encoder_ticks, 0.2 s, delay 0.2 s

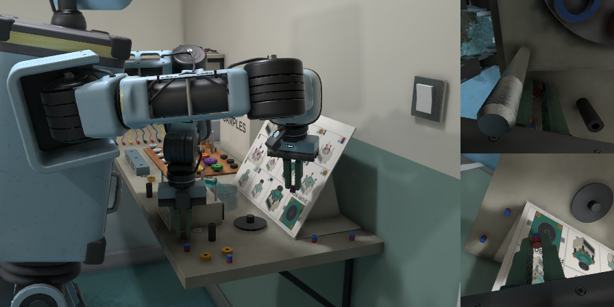R joints 109 31 -107 95 -86 69 -162, 501 -124 139, 11 11 -99, -71 71 0, 13. L joints 105 -4 -120 113 82 -61 13, 251 -45 21, 1 0 -100, 97 -25 1, 13. Torso joints 508. Base. Camera -45 -1129 529, 34 90 -27, 93 -36 1
3288,2399,831,3127,1072,2831,204,13,3241,2007,686,3332,2979,1359,2196,13,508,0,0,2048

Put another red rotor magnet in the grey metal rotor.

3304,2411,827,3169,1067,2827,221,10,3313,2035,749,3375,3058,1327,2184,10,508,0,0,2048
